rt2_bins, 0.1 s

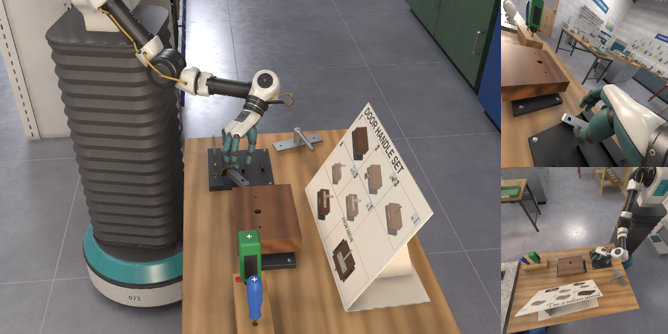R 466 -461 73, 0 -34 -94, -61 -75 27, 38, tips 15 20 124, 24 73 126, 6 73 125, -10 40 66, -22 39 60. Base. Camera 671 -1725 1010, -11 79 -60, 99 13 -1

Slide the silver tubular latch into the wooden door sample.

0 126 127 123 128 128 128 156 128 128 128 128 128 128 128 128 128 128 128 128 128 128 128 128 128 128
